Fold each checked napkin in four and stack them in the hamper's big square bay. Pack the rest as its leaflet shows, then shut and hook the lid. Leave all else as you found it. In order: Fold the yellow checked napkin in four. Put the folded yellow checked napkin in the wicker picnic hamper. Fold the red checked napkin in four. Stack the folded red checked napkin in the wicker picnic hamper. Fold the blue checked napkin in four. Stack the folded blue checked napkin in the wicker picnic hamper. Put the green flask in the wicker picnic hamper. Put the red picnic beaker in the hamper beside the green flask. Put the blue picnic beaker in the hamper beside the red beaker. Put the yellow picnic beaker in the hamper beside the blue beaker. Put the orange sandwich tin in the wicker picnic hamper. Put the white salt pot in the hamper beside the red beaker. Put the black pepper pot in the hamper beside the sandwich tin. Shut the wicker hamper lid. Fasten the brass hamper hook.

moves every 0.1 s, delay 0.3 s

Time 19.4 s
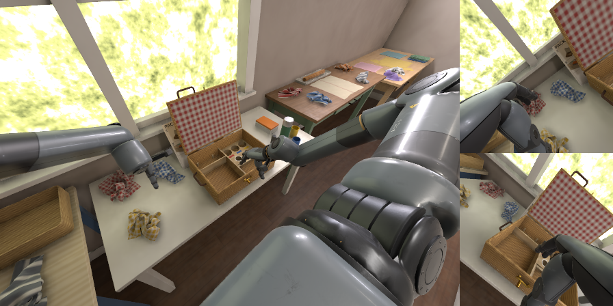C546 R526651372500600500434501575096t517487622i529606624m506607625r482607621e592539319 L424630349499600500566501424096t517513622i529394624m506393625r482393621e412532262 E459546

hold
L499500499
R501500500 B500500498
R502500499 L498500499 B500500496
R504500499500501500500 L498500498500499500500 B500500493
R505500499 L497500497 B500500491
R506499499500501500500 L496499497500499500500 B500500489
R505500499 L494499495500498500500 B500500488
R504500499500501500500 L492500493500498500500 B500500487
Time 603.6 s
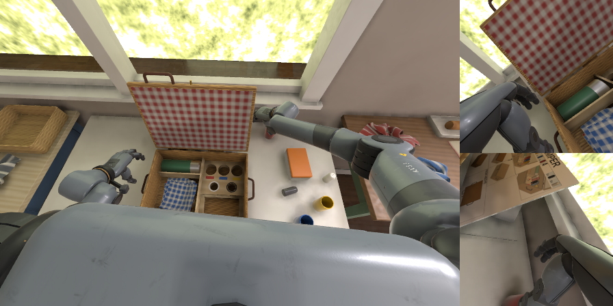C563 R540681385514598514428500570077t517500624i528593625m506593625r487540566e584588293 L409656314501599510495510401075t517499623i528408625m506407624r483407621e399585200 E506563

R519504503
R518504502
R517504502
R517504503
R515503502
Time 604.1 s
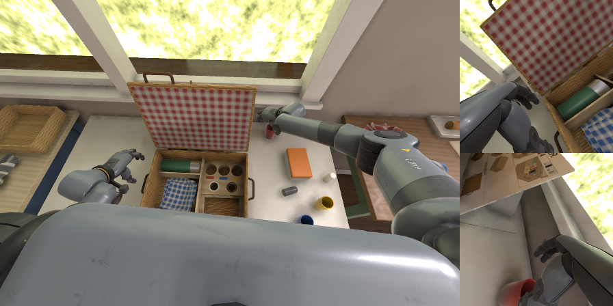C563 R549683386514598514428500570077t517500624i528593625m506593625r487540566e585585294 L409656314501599510495510401075t517499623i528408625m506407624r483407621e399584200 E506563

R509502501
hold
hold
hold
R500506500t500501500
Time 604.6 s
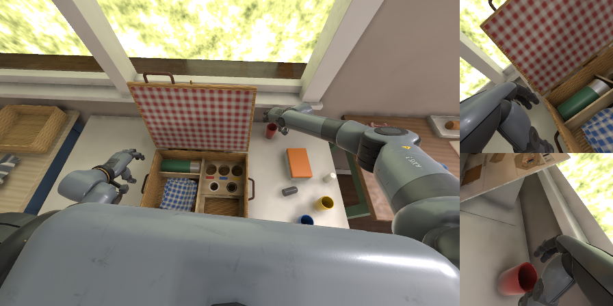C563 R556685387514598514428500569077t517500624i528593625m506593625r487540566e585584295 L409656314501599510495510401075t517499623i528408625m506407624r483407621e399584200 E506563

R500513500t500507501i500496501m500497500
R499514499t500501500i500498500m500498500
R499511499t500503500i500498500
R499508499t500513500i500493500m500494499r500501498
R500505499t500498500i500501500m500500499r500500501
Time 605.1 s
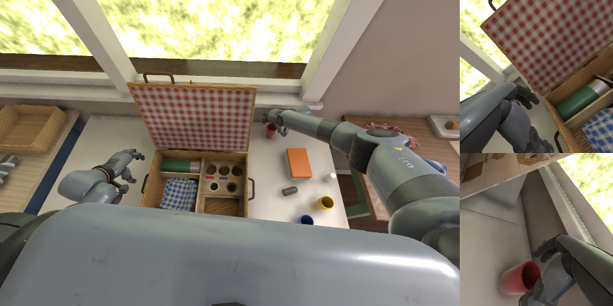C563 R556688387514598514428500570072t517503624i528591625m506592625r487540566e582586296 L409656314501599510495510401075t517499623i528408625m506407624r483407621e399584200 E506563

R500502500t500506500i500496500m500496500r500500499
Rt500494499i500503499m500503500r500500501
Rt500496499i500502500
R500500500t500498499i500498500m500497500r500500501
Rt500503499i500495500
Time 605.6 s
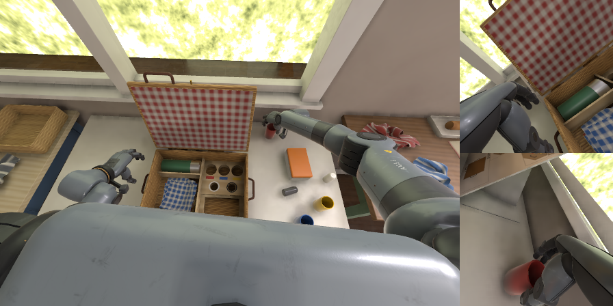C563 R556691386514598514428500570065t517507625i527588625m506589624r487540566e577589295 L409656314501599510495510401075t517499623i528408625m506407624r483407621e400584200 E506563

Rt500505500i500496500m500495500
Rt500504500m500498500
Rt500510500i500496500m500495500r500500498
Rt499500500i500499500m500499500r500500501
Rt500498500r500500501
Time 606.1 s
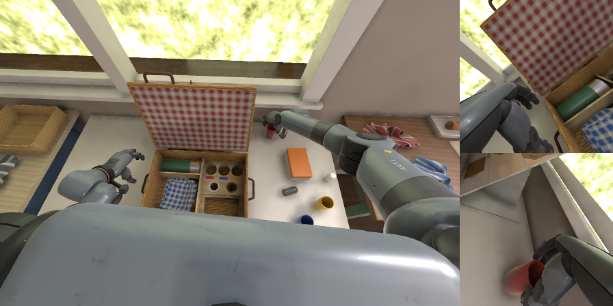C563 R555691387514598514428500570060t517509623i527585625m506585624r487540567e577589295 L409656314501599510495510401075t517499623i528408625m506407624r483407621e400584200 E506563

Rt500496500m500502500r500500501
Rm500501500
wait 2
Rt500506500i500495500m500495500
hold
R501500501i500495500m500495500
Rt500499500i500499500m500499500
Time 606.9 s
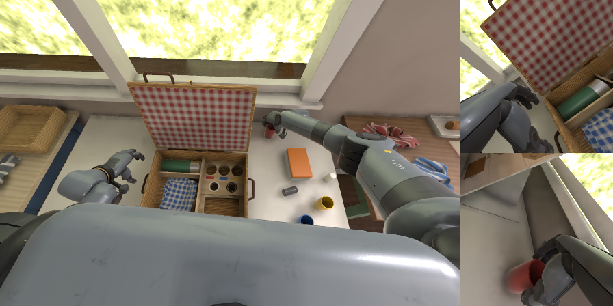C563 R555691386514598514428500570058t517510623i527584625m506584624r487540567e577589295 L409656314501599510495510401075t517499623i528408625m506407624r483407621e400584200 E506563

Rt500504500i500498500m500498500r500500499
Rt500510499i500496499m500496499r500500497
Rt501513499i500495500m500495499
Rr500500497
R500499500t501513499i500494500m500493499r500500497
Rr500500497
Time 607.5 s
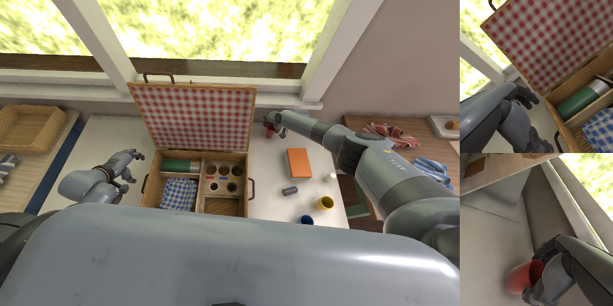C563 R556691387514598514428500569050t517513624i526579625m506580625r487540566e576589295 L409656314501599510495510401075t517499623i528408625m506407624r483407621e400584200 E506563

Rr500500497
Rr500500497
hold
Rr500501498
hold
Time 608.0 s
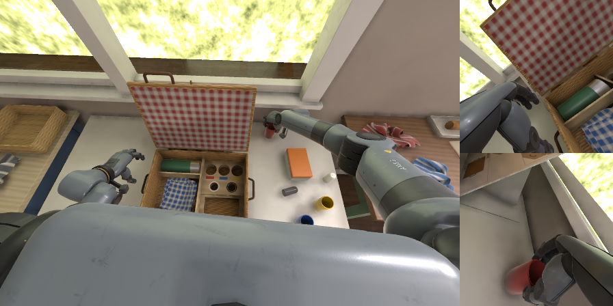C563 R556691387514598514428500570049t517515624i526579625m506580625r487540561e577589295 L409656314501599510495510401075t517499623i528408625m506407624r483407621e399584200 E506563

hold
Rr500501498
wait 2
R500495501
R500490500
R501488500e515487503
R501488499
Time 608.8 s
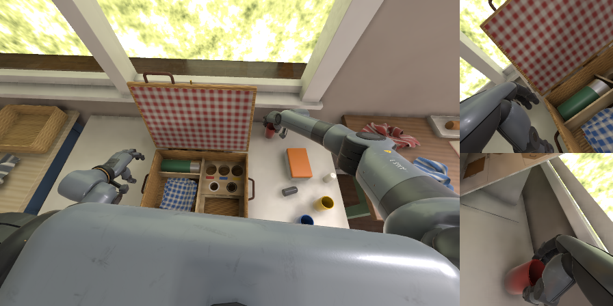C563 R555691387514598514428500570049t517515624i526579625m506580625r487542556e577589295 L409656314501599510495510401075t517499623i528408625m506407624r483407621e400584200 E506563

R500488500
R499490500
R499493500
hold
hold
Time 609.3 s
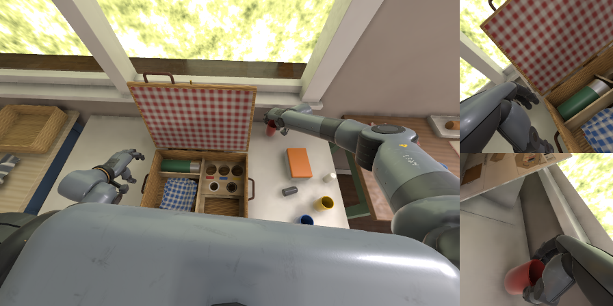C563 R555685387514598514428500570049t517515624i526579625m506580625r487542556e584583296 L409656314501599510495510401075t517499623i528408625m506407624r483407621e399584200 E506563

hold
R500488498
R500476496
R501472493500499500500
R499474490
R499476490
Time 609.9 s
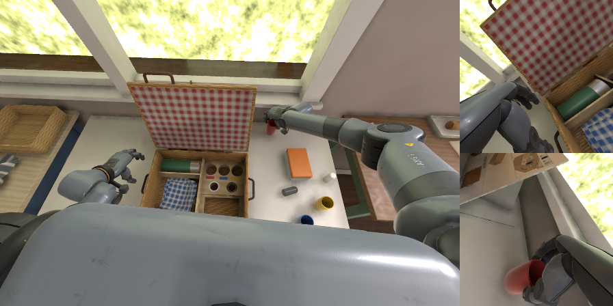C563 R555682386514598514428500570049t517515624i526579625m506580625r487542556e587580296 L409656314501599510495510401075t517499623i528408625m506407624r483407621e400584200 E506563

R499480488500499500500
R498484486500497500500
R497486483500496501500
R497486478500496501500
R497487473499496500500
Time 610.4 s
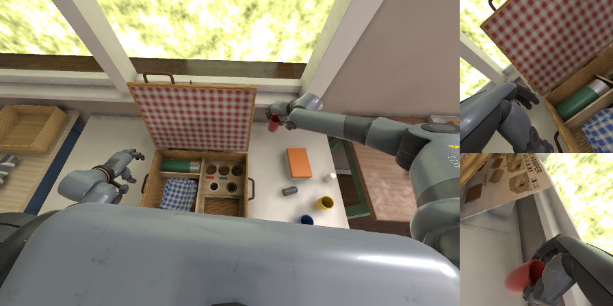C563 R555669383514598515427500569049t517515624i526579625m506580625r487542556e600574291 L409656314501599510495510401075t517499623i528408625m506407624r483407621e399584200 E506563

R495489470499496500500
R494489468500496500500
R493490467500496500500
R492491467499496500500
R492493468499496500500
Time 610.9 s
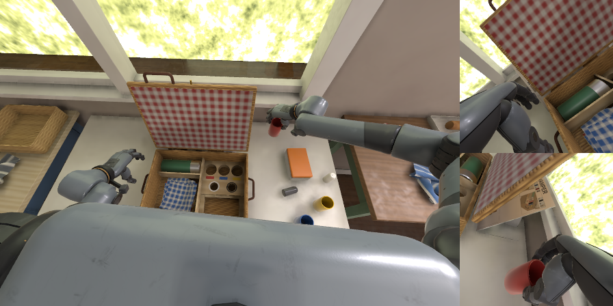C563 R553661369513598516422500563049t517515624i526579625m506580625r487542556e610570282 L409656314501599510495510401075t517499623i528408625m506407624r483407621e399584200 E506563

R491494469500496500500
R491496473500496500500
R490498477499496500500
R487499479499496500500
R485500481500495500500e501499498
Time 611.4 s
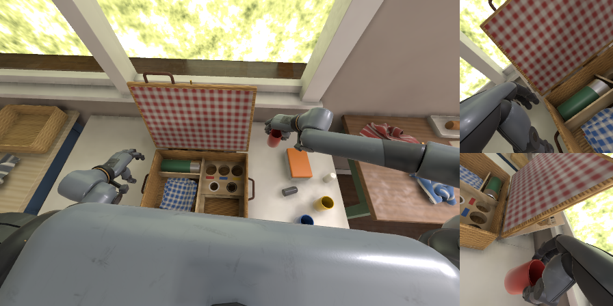C563 R549656351512598517418500557049t517515624i526579625m506580625r487542556e618568272 L409656314501599510495510401075t517499623i528408625m506407624r483407621e399584200 E506563

R482501482500494500500
R479500483500494500500
R475501483499495500500
R472500484499495500500
R470500485500494501500
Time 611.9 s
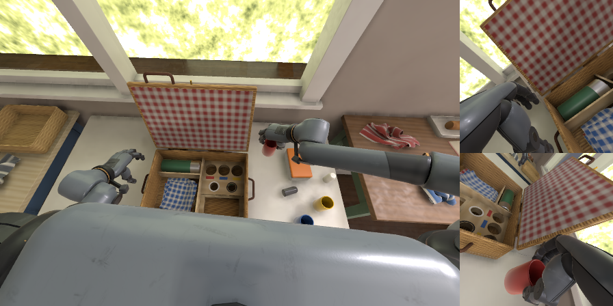C563 R542655341510598518414500550049t517515624i526579625m506580625r487542556e619568269 L409656314501599510495510401075t517499623i528408625m506407624r483407621e399584200 E506563

R470500487500494500500
R469500488500495500500
R468500490500495500500
R469500493500494500500
R470500496500494500500
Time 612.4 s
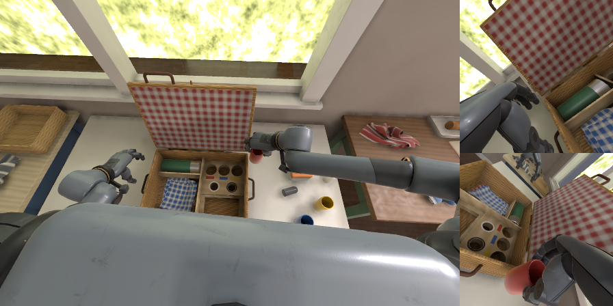C563 R526655331508598518408500540049t517515624i526579625m506580625r487542556e615574271 L409656314501599510495510401075t517499623i528408625m506407624r483407621e400585200 E506563

R470500498500496500500
R468501500500497501500
R466502501500497501500
R464503501500498500500
R463504501500498500500
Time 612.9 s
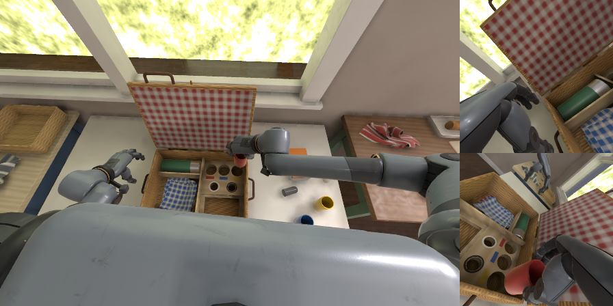C563 R509655328506598519405500531049t517515624i526579625m506580625r487542556e607581278 L409656314501599510495510401075t517499623i528408625m506407624r483407621e400585200 E506563

R464505501500497500500
R468506501500497500500e473508514
R471507501500497500500e476507511
R477508501e480506507
R483509501501498501500
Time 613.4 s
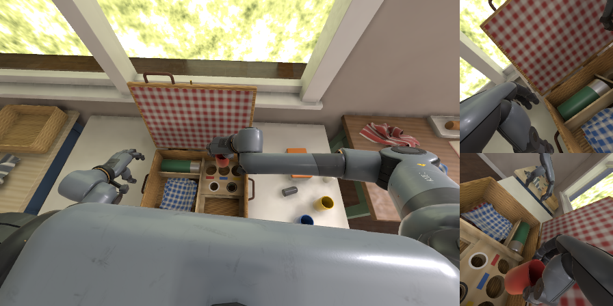C563 R489658329505598519403500526049t517515624i526579625m506580625r487542556e593589287 L409656314501599510495510401075t517499623i528408625m506407624r483407621e400585200 E506563

R489512501
R493516500
R494520500
R496524501
R497527502
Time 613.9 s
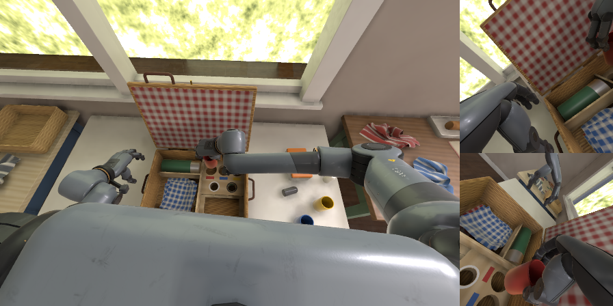C563 R478663329504598519402500522049t517515624i526579625m506580625r487542556e582592290 L409657314501599510495510401075t517499623i528408625m506407624r483407621e400585200 E506563

R498527501
R499517500
R500505500
hold
R501500500
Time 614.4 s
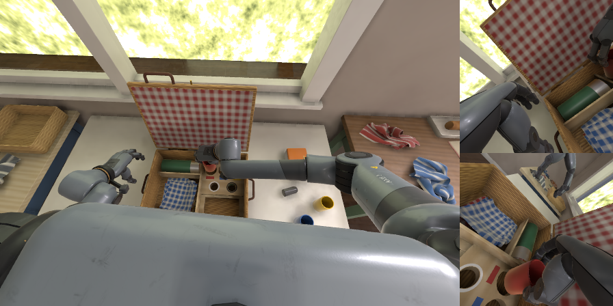C563 R475675330504598519402500522049t517515624i526579625m506580625r487542556e576598287 L409656314501599510495510401075t517499623i528408625m506407624r483407621e400585200 E506563

hold
hold
R500501499
R501502498
R501502497
R501502498
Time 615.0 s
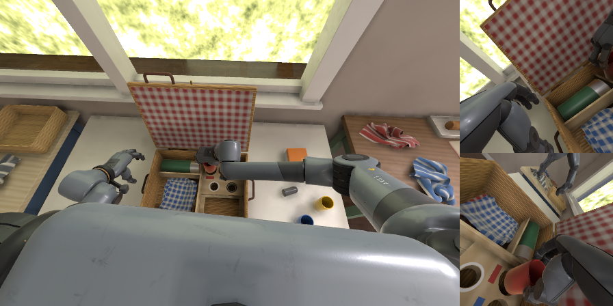C563 R475678330504598520402500522049t517515624i526579625m506580625r487542556e575599287 L409656314501599510495510401075t517499623i528408625m506407624r483407621e400585200 E506563

R500503499
R500505500
R500505500
R500505500
R500506500
